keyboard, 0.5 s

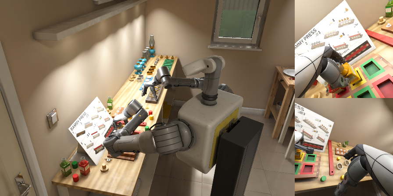R 13 766 1429, 0 100 0, -74 0 68, 104, tips 9 -10 133, 25 112 135, 7 113 135, -11 113 131. L -185 944 1294, 0 100 0, 98 0 -22, 39, tips 14 -22 134, 26 -76 135, 7 -77 135, -11 -47 60. Base. Camera 1915, 0 48 88, 100 0 0

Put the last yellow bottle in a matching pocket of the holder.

L> a1 f35 x15
